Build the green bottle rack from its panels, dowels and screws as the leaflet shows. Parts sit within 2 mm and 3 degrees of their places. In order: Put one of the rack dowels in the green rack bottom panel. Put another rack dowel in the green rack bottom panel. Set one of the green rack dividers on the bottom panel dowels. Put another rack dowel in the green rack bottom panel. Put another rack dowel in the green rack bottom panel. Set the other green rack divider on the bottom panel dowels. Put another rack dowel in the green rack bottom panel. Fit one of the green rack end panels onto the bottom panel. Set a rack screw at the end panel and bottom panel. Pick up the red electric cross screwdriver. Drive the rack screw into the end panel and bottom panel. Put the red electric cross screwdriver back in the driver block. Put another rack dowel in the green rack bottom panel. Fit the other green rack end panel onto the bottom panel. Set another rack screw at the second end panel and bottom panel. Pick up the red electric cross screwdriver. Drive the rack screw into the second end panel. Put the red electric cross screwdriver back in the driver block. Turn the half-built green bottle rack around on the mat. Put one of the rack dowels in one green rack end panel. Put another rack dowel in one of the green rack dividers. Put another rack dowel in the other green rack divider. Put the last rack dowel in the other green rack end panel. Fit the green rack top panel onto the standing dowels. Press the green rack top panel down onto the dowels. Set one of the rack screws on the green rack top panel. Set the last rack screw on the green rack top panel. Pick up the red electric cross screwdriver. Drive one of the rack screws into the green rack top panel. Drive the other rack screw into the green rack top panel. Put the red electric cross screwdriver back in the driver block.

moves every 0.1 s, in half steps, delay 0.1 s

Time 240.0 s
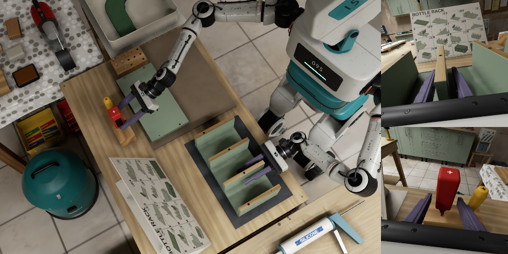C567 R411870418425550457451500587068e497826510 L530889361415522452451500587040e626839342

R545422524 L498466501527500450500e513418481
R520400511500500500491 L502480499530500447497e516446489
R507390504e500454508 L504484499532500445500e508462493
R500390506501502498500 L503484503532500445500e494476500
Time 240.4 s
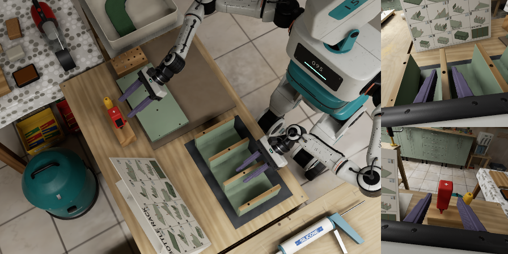C567 R419851422424550457451500587067e499819520 L530882361431561460450501587039e628822338

R491400528502508493492 L506482505533500442500e471478509
R479424563502518487500e500482500 L510482505534500438500e452470521
R466464598501526481491e508476521 L511476507534502438500
R459514616502530479500 L510474512534502440500
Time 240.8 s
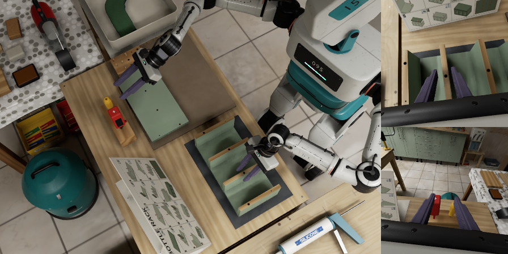C567 R416832432425556465459502591042e499812520 L531877361465592479451501587037e622816340

R459542621502532479491 L509476510531500449500
R461560616504532478500 L506480507521500465500
R463564615504532478491 L505488503512500478500
R465562615502532479500 L504496499
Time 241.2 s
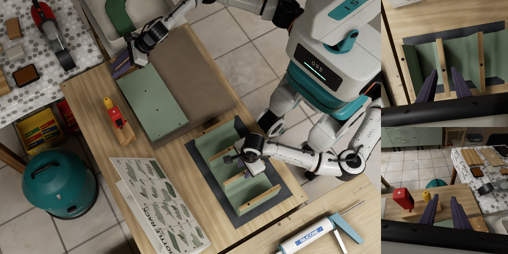C567 R407842458429569484483505598024e501811526 L532872363498600499452500588037e608812348

R467564614502532479496
R468570610504532480500
R468576603504530480500
R472586596503526482500
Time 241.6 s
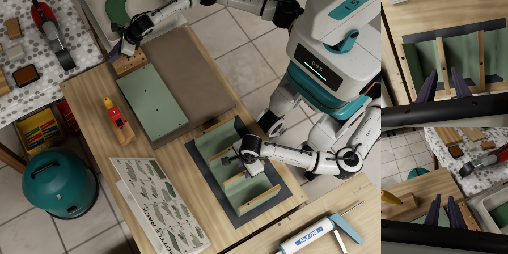C567 R399857483440580501508504600020e501813526 L533872363500600500452500588037e606812350

R477592584502522485500e493518475
R482598566503520489500e490522465
R486588546502514493500
R491568528501508496500
